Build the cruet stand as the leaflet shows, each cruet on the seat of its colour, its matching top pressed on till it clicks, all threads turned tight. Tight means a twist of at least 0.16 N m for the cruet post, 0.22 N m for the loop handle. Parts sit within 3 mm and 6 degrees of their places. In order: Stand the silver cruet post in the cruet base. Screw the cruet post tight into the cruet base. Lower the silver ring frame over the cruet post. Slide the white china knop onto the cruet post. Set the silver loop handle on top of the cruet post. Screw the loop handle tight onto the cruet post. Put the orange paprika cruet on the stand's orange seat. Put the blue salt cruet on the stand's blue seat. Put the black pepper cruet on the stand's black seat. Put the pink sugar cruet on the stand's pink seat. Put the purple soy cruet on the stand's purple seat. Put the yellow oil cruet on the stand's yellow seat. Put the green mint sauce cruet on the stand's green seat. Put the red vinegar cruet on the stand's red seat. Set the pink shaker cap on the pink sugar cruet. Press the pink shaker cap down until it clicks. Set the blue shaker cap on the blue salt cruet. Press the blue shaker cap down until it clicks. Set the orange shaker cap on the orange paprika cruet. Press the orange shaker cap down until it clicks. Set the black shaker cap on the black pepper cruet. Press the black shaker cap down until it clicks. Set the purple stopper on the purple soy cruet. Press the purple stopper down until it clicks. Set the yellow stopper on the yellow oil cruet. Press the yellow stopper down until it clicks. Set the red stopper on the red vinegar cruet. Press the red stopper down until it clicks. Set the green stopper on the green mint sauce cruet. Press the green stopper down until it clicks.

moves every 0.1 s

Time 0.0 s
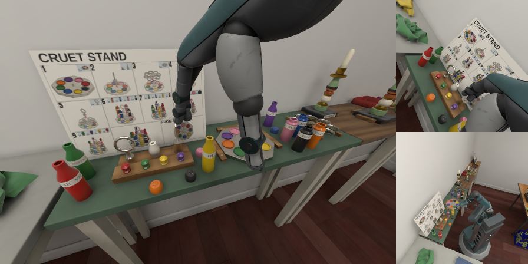C534 R503527282500600500434500575096t515488623i521606624m504606625e563544220

hold
R500499500
R500495500e500495500
R500491500e500490500
R500486500e501485499
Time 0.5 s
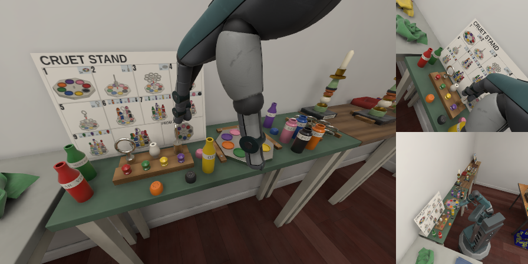C534 R503527282500600500434500575096t515488623i521606624m504606625e562544221

R500482500e501482499
R500478500e500479500
R500475500e498478503
R500474500e497478504
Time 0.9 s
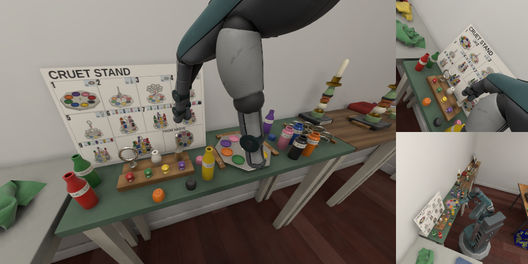C534 R503526282500600500434500575096t515488623i521606624m504606625e562544221

R500477500e499479502
R500480500e500479500
R501479500e500479499
R500479500e500479500
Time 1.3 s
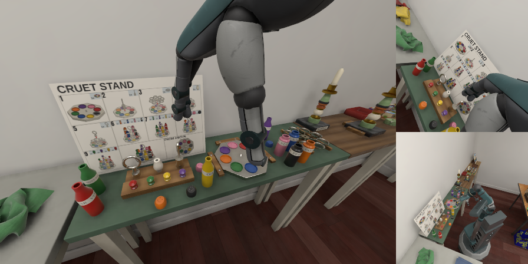C534 R503526282500600500434500575096t515488623i521606624m504606625e562544222

R500478500e500479501
R500479500e500479500
R500479500e500479500
R500480500e501479499
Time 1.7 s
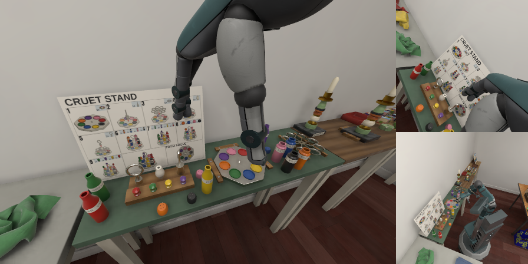C534 R503525282500600500434500575096t515488623i521606624m504606625e561544222

R500479500e500479500
R501479500e501479499
R500479500e500479499
R500478500e500479500
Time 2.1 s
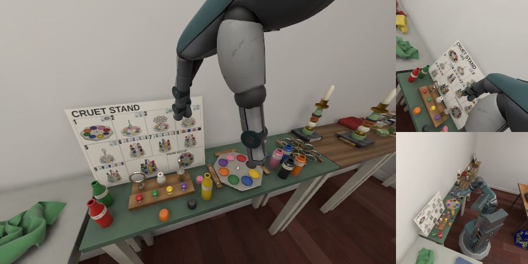C534 R503526282500600500434500575096t515488623i521606624m504606625e562542221

R500478500e500479500
R500479500e500479500
R500480500e501479499
R500479500e500479500
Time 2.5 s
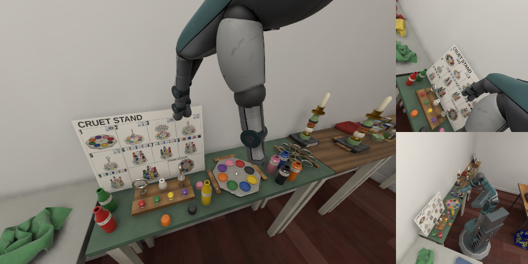C534 R503526282500600500434500575096t515488623i521606624m504606625e562544222

R500478500e500479500
R500478500e500479500
R500479500e501479499
R501480500e501479499
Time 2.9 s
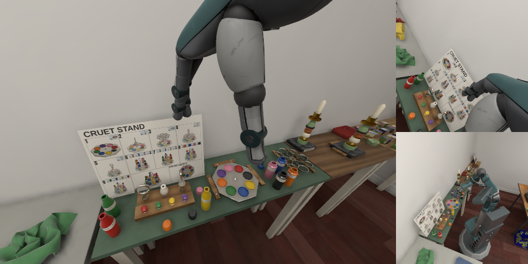C534 R503526282500600500434500575096t515488623i521606624m504606625e561544222

R501481500e502480498
R500484500e504480496
R500489500e504485496
R500494500e502492498
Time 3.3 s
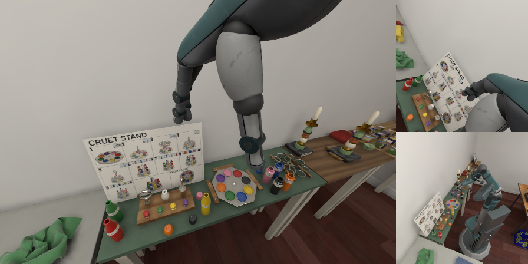C534 R503527282500600500434500575096t515488623i521606624m504606625e563544220

hold
hold
hold
hold
B500500503
